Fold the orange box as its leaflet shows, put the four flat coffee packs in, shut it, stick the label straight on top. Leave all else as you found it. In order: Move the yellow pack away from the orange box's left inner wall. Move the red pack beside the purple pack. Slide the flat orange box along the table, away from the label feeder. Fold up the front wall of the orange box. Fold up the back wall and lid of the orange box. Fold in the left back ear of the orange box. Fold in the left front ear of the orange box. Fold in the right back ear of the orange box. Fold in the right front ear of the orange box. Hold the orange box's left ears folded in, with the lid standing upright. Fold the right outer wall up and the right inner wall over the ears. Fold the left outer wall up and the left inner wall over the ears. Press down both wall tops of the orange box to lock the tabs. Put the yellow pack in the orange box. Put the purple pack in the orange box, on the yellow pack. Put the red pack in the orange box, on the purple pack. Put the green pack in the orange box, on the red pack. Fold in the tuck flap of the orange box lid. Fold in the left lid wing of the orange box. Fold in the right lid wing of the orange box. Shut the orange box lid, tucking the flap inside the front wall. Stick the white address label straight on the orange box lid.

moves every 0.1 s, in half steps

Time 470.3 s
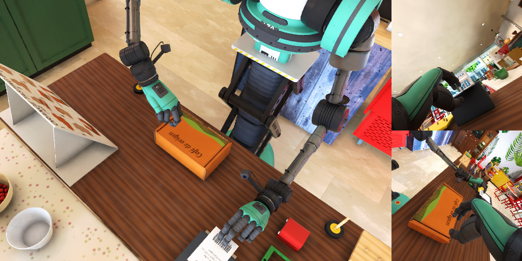C553 R488681398499600500576501435029t515524624i523569625m506569625r490540566l479539560e464616493 L531693309436542436530591530024t515471625i524432625m506433625r490460566l479460560e623684409

Lt500495500i500504500m500505500
Lt500495500i500504500m500505500
Lt500495500i500504500m500505500
Lt500495500i500504500m500505500
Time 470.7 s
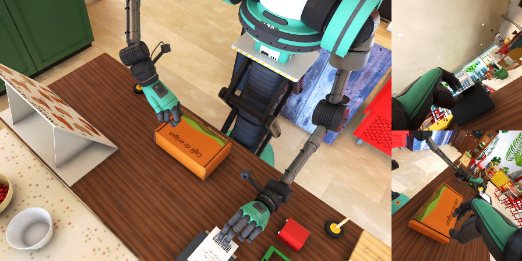C553 R488681398499600500576501435029t515524624i523569625m506569625r490540566l479539560e464616493 L531693309436542436530591530012t515465625i524437625m506439625r490460566l479460560e623684409

Lt500494500i500505500m500505500
Lt500494500i500505500m500505500
Lt500495499i500505500m500505500
Li500505500m500505500
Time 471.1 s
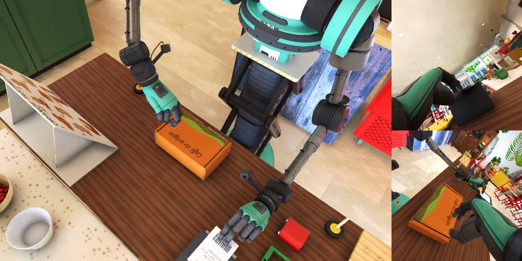C553 R488681398499600500576501435029t515524624i523569625m506569625r490540566l479539560e464616493 L531693309436542436530591530002t515460625i524442625m506444626r490460566l479460560e623684409

Lt500499499i500505500m500500499
Li500505500
Lt500494498i499502499m500504498
Lt501486495i498505497m500508497r500500498l500500498
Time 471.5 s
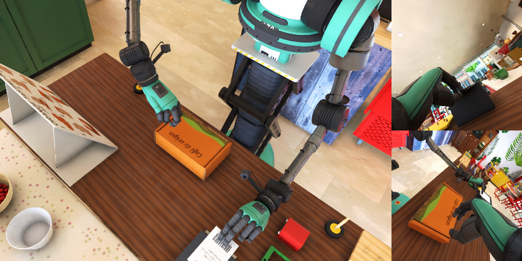C553 R488681398499600500576501435029t515524624i523569625m506569625r490540566l479539560e464616493 L531693309436542436530591530000t515460625i525446626m506444625r490460566l479460560e623684409

Lt502479492i497508496m499511496r500500497
Lt503478491i497510496m499512495l501500497
L501498502r500500497
L502480503m499512494r500500497l501500498
